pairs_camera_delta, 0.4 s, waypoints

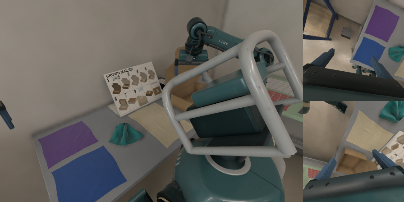R 174 -109 687, 6 72 70, -99 -6 15, 110. L -430 88 379, -17 76 63, 64 -41 66, 110. Base. Camera 624, -2 -86 -52

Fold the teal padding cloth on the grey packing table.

R: position x=+0 y=+0 z=+0 | L: position x=+0 y=+0 z=+0 | base forward=+7 left=+20 turn_left=+0.4
